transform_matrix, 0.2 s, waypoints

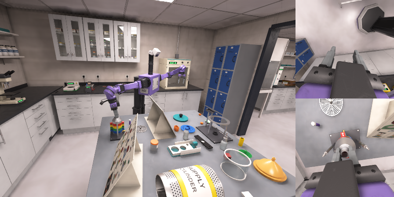R 96 -768 179, 16 13 -98, 64 -77 0, 25. L 400 330 312, 0 0 -100, -94 -34 0, 58. Base. Camera 705 -1506 646, -39 86 -32, 91 42 4
right matrix: 0.756 0.635 0.159 0.096 0.621 -0.772 0.131 -0.768 0.206 -0.001 -0.979 0.179; gripper: 0.025
left matrix: 0.344 -0.939 -0.001 0.400 -0.939 -0.344 0.000 0.330 0.000 0.001 -1.000 0.312; gripper: 0.058
base: 0.000 0.000 0.000

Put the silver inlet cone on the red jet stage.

right matrix: 0.756 0.635 0.158 0.096 0.621 -0.773 0.131 -0.768 0.206 -0.001 -0.979 0.179; gripper: 0.040
left matrix: 0.344 -0.939 -0.002 0.400 -0.939 -0.344 0.000 0.330 0.000 0.002 -1.000 0.312
